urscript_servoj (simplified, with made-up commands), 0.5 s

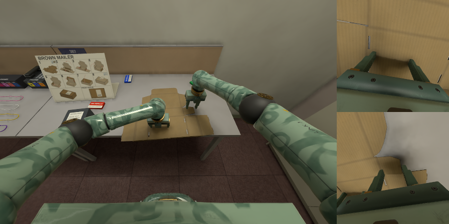R joints 77 9 -82 35 104 -89 47, 623 -150 801, 0 7 -100, 8 -99 -7, 50. L joints 62 16 -80 82 75 -96 95, 503 51 766, 18 0 -98, 1 -100 0, 90. Torso joints 313. Base. Head 0 52. Camera 149 -1 1343, 62 0 -78, 0 -100 0
right: servoj([1.3493, 0.1608, -1.4293, 0.6186, 1.8139, -1.5485, 0.8256])
right: rq_move(140)
left: servoj([1.0833, 0.2761, -1.3998, 1.4282, 1.3127, -1.6693, 1.6634])
left: rq_move(47)
set_torso([0.313])
set_base([0.000, 0.000, 0.0000])
set_head([-0.0009, 0.9009])

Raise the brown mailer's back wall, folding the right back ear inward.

right: servoj([1.3147, 0.0504, -1.4026, 0.3606, 1.7866, -1.4647, 0.6413])
left: servoj([1.0651, 0.2752, -1.4064, 1.4023, 1.2942, -1.6309, 1.6122])
left: rq_move(46)
set_torso([0.312])
